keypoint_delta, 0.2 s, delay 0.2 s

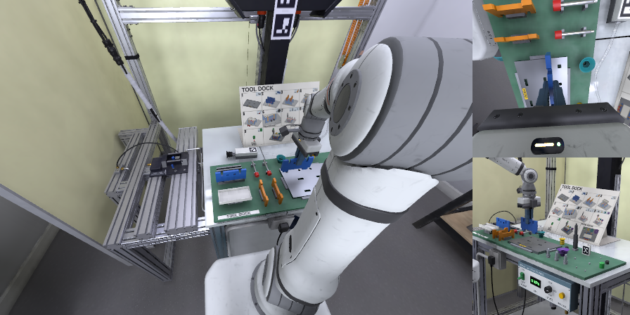R 240 447 444, 0 100 0, -16 0 99, 8. Camera 562, 0 70 72, 100 0 0

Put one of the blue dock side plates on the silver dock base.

R567517490502500506504500491
